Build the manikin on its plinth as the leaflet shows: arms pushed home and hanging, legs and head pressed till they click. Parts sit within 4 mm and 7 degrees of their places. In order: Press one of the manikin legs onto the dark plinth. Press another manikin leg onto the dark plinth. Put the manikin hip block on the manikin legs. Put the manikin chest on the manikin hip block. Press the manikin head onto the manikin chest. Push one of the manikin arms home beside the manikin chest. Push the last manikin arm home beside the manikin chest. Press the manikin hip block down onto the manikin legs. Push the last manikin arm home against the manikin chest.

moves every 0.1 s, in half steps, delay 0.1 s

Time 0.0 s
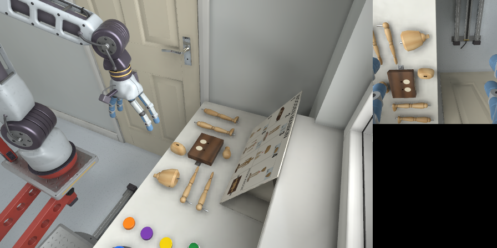C543 R451615388500600499412500547126t518426647i518574647m482574647r482426647e362517392

hold
R500498500
R500490500e500490498
R500480498e500478496
R498470498e501468492
R498462500e499462490
R500454498e497458490
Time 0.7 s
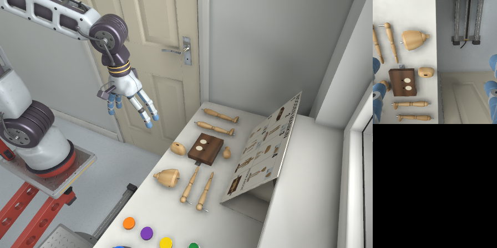C543 R451611387500600499412500547126t518426647i518574647m482574647r482426647e362513391

R500446498e495458490
R498450498e497458488
R498456500e499458488
R500458500e499458486
R500458498e499458486
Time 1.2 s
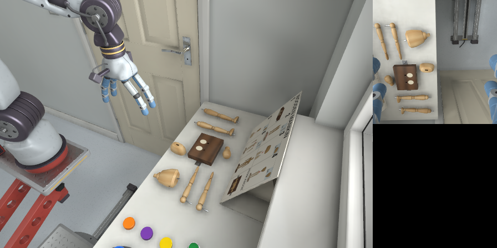C543 R450598387500600499412500547126t518426647i518574647m482574647r482426647e361502388

R500458498e499458484
R500460500e501458484
R500458498e499458484
R500456498e499460484
R500460500e500460482
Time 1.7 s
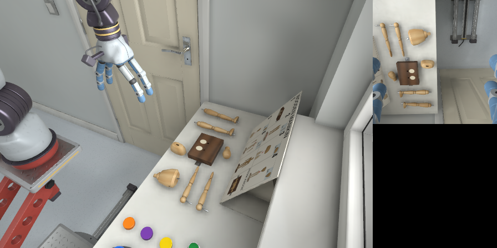C543 R450586387500600499412500547126t518426647i518574647m482574647r482426647e361490384

R500460500e502460482
R500460498e502460482
R498460498e500460480
R500458500e500460480
R500458500e502460480
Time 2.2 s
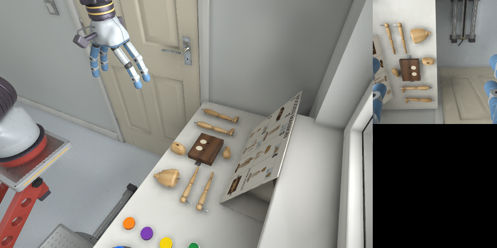C543 R450575386500600499412500547126t518426647i518574647m482574647r482426647e361480379

R500460500e504460478
R500458500e504460478
R500460500e504460478
R500462502e506462476
R502464502e508462477
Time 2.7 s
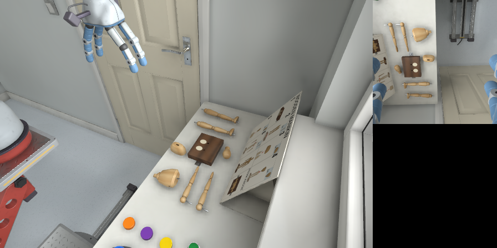C543 R450564386500600499412500547126t518426647i518574647m482574647r482426647e361469373

R502472504e510466479
R504484504e509478487
R504494504
hold
hold
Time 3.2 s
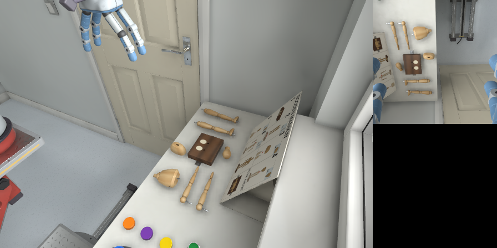C543 R451558387500600499412500547126t518426647i518574647m482574647r482426647e364462369

hold
hold
B501500499
B506500493
B515500480
B526500466
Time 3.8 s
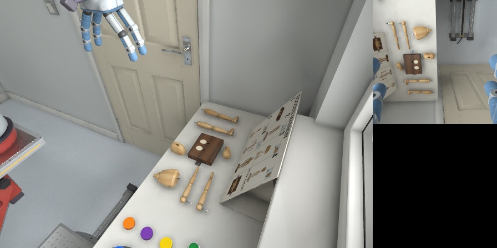C543 R452558387500600499412500548126t518426647i518574647m482574647r482426647e364462369

B536501453
B545503442
B552505433
B556508428
B557511426
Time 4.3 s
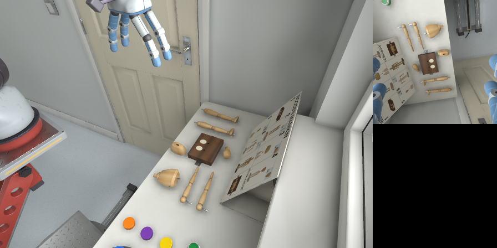C543 R471558380500600499422500563126t518426647i518574647m482574647r482426647e381462379

B556514427
B552517431
B545518438
B537516446
B529514457
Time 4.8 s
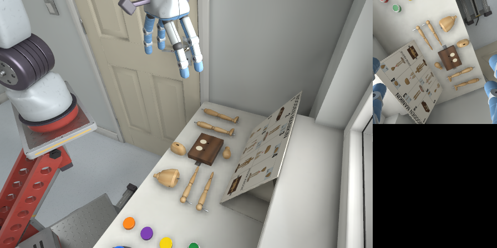C543 R489558369500600499442500581126t518426647i518574647m482574647r482426647e402462391

R500500500 B519511471
B510506486
hold
hold
hold
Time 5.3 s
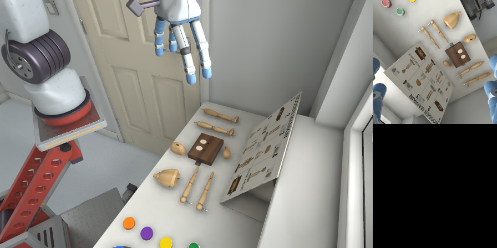C543 R494558365500600499450500586126t518426647i518574647m482574647r482426647e409462395

hold
R501502502
R504510507500502500500t500504500i500496500m500496500r500504500
R506520517498506501500t500507500i500493500m500493500r500507500
R510534529496510500500t500510500i500491500m500491500r500509500
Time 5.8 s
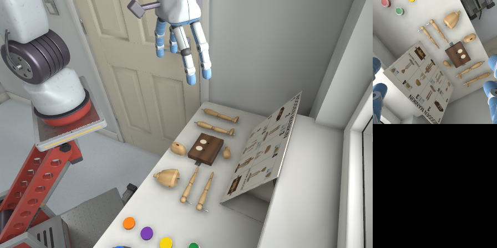C543 R494559366500600499450500587126t518427647i518573647m482573647r482427647e409462395

R514550542496514500500t500510500i500490500m500490500r500510500
R516566555496518500500t500508500i500490500m500490500r500510500
R519576564495520498500t500506500i500490500m500490500r500511500
R519580569493522499500t500505500i500489500m500489500r500511500
R517584570493522499500t500506500i500489500m500489500r500511500
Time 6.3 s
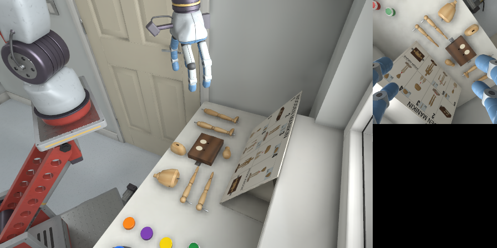C543 R498576380499600494465505593097t518443647i518555647m482555647r482445647e417463397

R515584571494522496500t500507500i500489500m500489500r500511500
R515582571496522496500t500508500i500489500m500489500r500511500
R515582571497522495500t500508500i500489500m500489500r500511500
R515584571497520495500t500508500i500489500m500489500r500511500
R513584570497520495500t500508500i500489500m500489500r500511500
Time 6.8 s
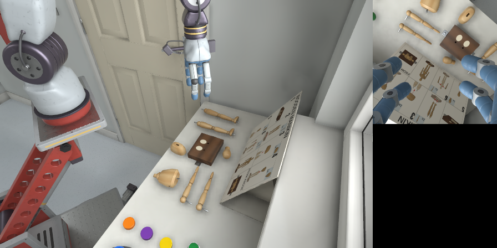C543 R503599399500599489485511598068t518454647i518538647m482538647r482462647e433469403

R513584570496520493500t500508500i500495500m500495500r500505500
R511582571498520492500t500509500i500495500m500495500r500505500
R509584572498520492500t500510500
R509584572501520493500t500503499i500493498m500493498r500507498
R509584572503520492500t500512497i500480494m500480494r500519494
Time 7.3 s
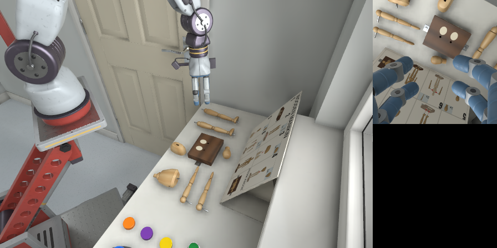C543 R506622419504599485504515599045t518468647i518529647m482529647r482471647e450479414

R510584569503520492500t500503500i500501500m500501500r500499500
R508584570503520492500i500506502m500506502
R507586568504522491500
R506586566506522490500
R506588562509524491500
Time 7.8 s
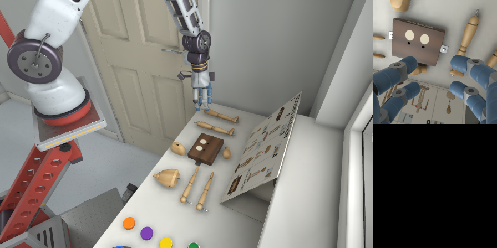C543 R508646438508599487525511596040t518472647i518527647m482527647r482472647e464495430

R507588559510524493500
R505578549511520495500
R503566537509518496500
R502546526507514496500
R502532517505508497500
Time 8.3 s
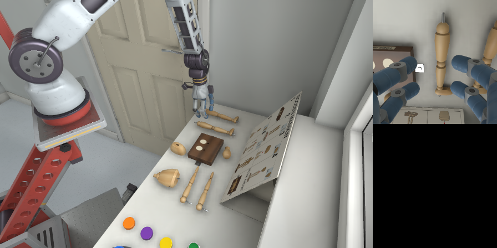C543 R509667451511599492543502590040t518472647i518528647m482528647r482472647e473513441

R501514506504504498500
R500506500
hold
hold
R502514499
R503532501
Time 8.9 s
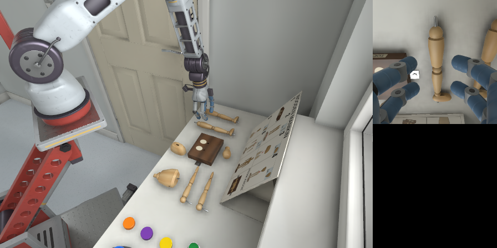C543 R509670453512599494546500589040t518472647i518528647m482528647r482472647e474517443

R505554502
R508568503
R509566500
R506550499
R506532499
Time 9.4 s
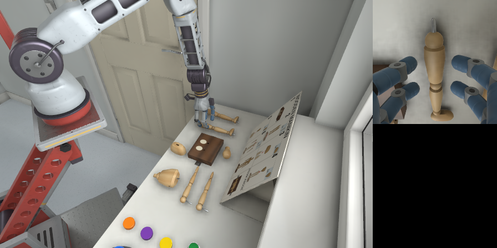C543 R511684453512599494546500589040t518472647i518528647m482528647r482472647e479530445

R504518498
hold
hold
hold
R499500503t500504500i500496500m500496500r500503500
R497500504t500505500i500494500m500494500r500505500
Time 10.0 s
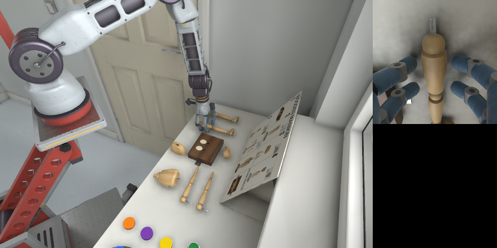C543 R511689453512599494546500589040t518472647i518528647m482528647r482472647e481534445

Rt500505500r500505500
Rt500505500i500494500m500494500r500505500
Rt500505500i500494500m500494500r500505500
Rt500505500i500494500m500494500r500505500
Rt500500499i500499500m500494500r500505500
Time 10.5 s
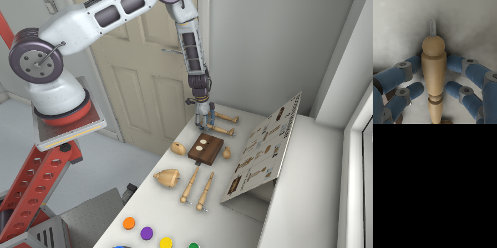C543 R511689453512599494546500589026t518478647i518521647m482520647r482478647e481534445

Rt500500499i500500499m500494499r500505500
Rm500499499r500502500
Rt500508498i500489497m500492497r500507497
Rt500514496i500481494m500484494r500515494
Rt500517494i500475490m500477490r500521490
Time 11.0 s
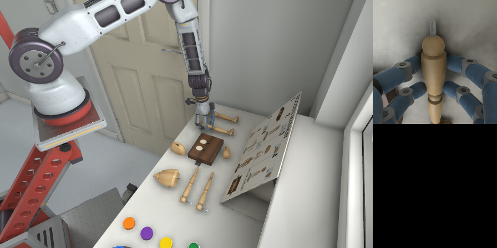C543 R511689453512599494546500589027t518478647i518521647m482517647r482481647e481534445

Rr500521491
R500492500
R500482500498498501500
R502468495492492502500
R501460488486486503500
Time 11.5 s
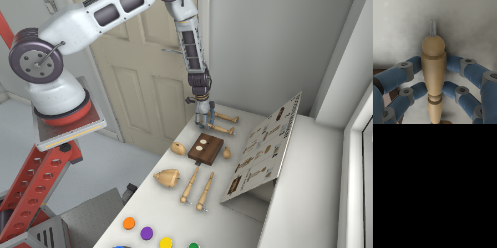C543 R511686453512599493544501590023t518480647i518519647m482516646r482483646e480533445

R498454479476476510500
R496450470469468518500
R493450463462460528500
R492450457460456536500
R493452454462456544500
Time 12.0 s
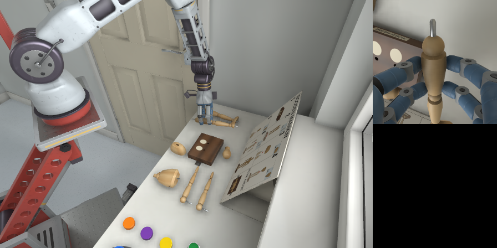C543 R510674446504596473520526594023t518480647i518519647m482515646r482483646e477525446

R494450452464458549500
R494452452467460555500
R495452453471464557500
R495454455474466560500
R498456456475468562500
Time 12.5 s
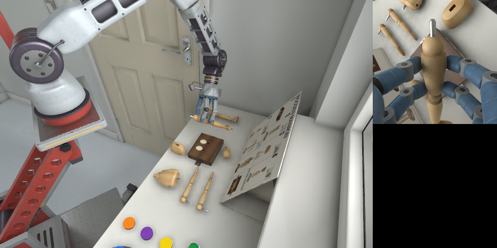C543 R508660432479579442466550580023t518480647i518519647m482515646r482483646e478528447

R499458458476472564500
R499464458477474565500
R500472460479476566500
R504480462479480566500
R502490468481484561500
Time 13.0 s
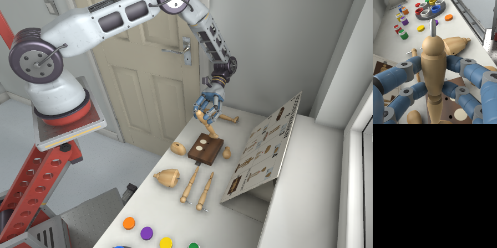C543 R507648419459542419420526554023t518480647i518519647m482515646r482483646e483542446

R500498473486488552500
R499502480489492537500
R501506488492496524500
R501504493
R501502497497498504500
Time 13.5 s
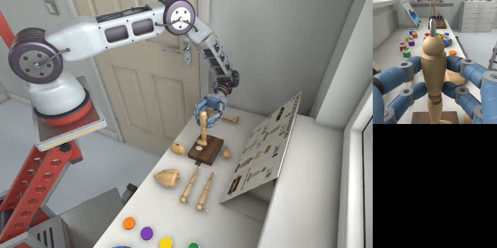C543 R507647414454517413411499546023t518480647i518519647m482515646r482483646e486558445

hold
hold
R501504497
R501510497500498500500
R501514497
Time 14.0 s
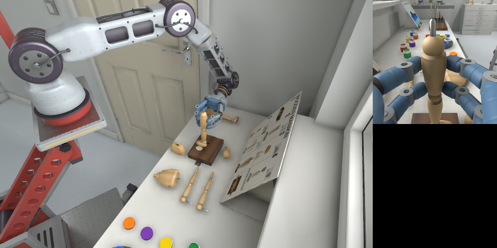C543 R507647413455516412411499546023t518480647i518519647m482515646r482483646e486559445

R502512499502498499500
R502508499
hold
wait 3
R499502498
R499506498
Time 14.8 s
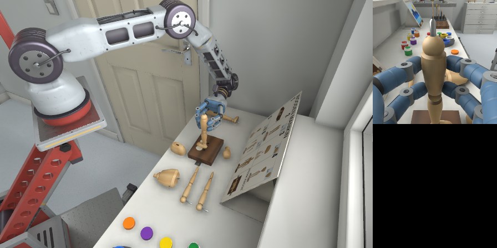C543 R507650413456516412410499545023t518480647i518519647m482515646r482483646e486561446

R499508498
R500510500
R500510500
R500510500
R500510500
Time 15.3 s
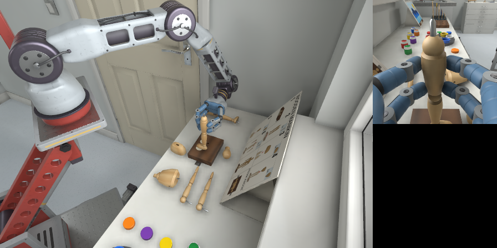C543 R507652413456516412411499545023t518480647i518519647m482515646r482483646e486563445

R500510500
R500510500
R500508500
Ri500477491
R500500500
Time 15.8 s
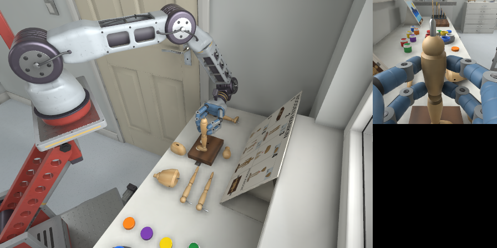C543 R507655413456516412411499545023t518480647i518519647m482515646r482483646e486565445

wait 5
Rt500518493i500476490m500477489r500522490
R500502500t500524489i500467484m500469483r500531484
R500506500t500525489i500466483m500468482r500532483
R500508500
R500510500
R499512498m500467482
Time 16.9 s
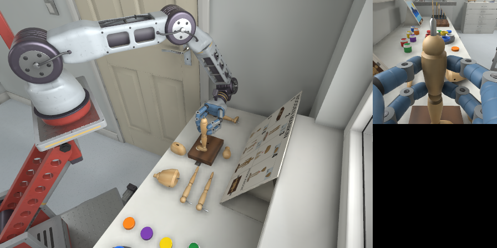C543 R507655413456516412411499545022t519481646i518519647m482515646r482484646e486566445

R499514498
R499516498
R499518498i500465482
R500500500500500500500
hold
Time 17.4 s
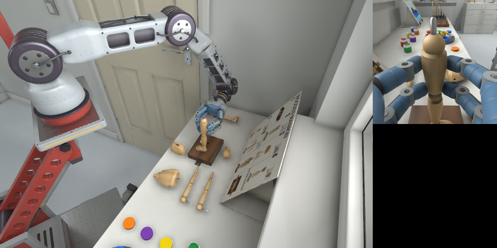C543 R507655413456516412411499545022t519481646i518519647m482515646r482484645e486567446

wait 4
R501500497t500518493i500473488m500474488r500524489
Rt500506498i500490497m500491497r500509497
Rt500499500i500500501m500500501r500500501
Ri500501500m500500499r500499500
Rt500499500m500500499
R499498498i500500499m500500499r500499499
R500490500t500497500i500502500m500502500r500497500
